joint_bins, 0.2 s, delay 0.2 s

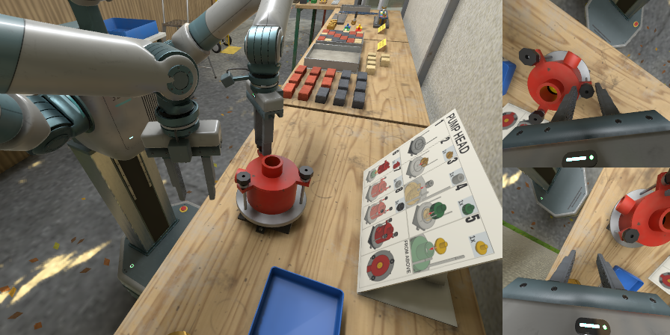R joints 140 35 -126 122 -57 70 129, 471 -180 191, 0 0 -100, 88 48 0, 52. L joints 128 21 -116 111 121 -70 123, 511 62 169, 0 0 -100, -74 68 0, 45. Torso joints 630. Base. Camera 753 -444 586, -36 65 -67, 88 47 -2

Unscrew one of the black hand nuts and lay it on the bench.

128 128 128 128 128 128 128 104 118 131 141 127 122 116 43 89 128 128 128 128
